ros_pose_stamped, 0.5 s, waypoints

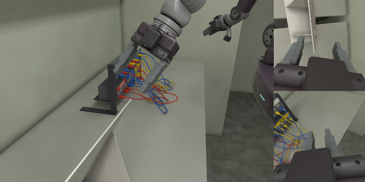R 317 -525 354, 55 -65 -52, -76 -65 0, 27. L 495 298 379, 49 37 -79, 87 -30 40, 69. Base. Camera 349 751 563, 26 -87 -41, -96 -28 -1
right_pose: {position: {x: 0.3168, y: -0.5247, z: 0.3543}, orientation: {x: 0.793, y: -0.365, z: 0.443, w: 0.204}}
right_gripper: {position: 0.0266}
left_pose: {position: {x: 0.4946, y: 0.2977, z: 0.3787}, orientation: {x: 0.737, y: 0.593, z: 0.324, w: 0.010}}
left_gripper: {position: 0.0686}
base: {forward: 0.0000, left: 0.0000, turn_left: 0.000}

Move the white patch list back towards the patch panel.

right_pose: {position: {x: 0.3170, y: -0.5246, z: 0.3543}, orientation: {x: 0.793, y: -0.365, z: 0.443, w: 0.204}}
left_pose: {position: {x: 0.5001, y: 0.3793, z: 0.3503}, orientation: {x: 0.641, y: 0.688, z: 0.340, w: -0.003}}
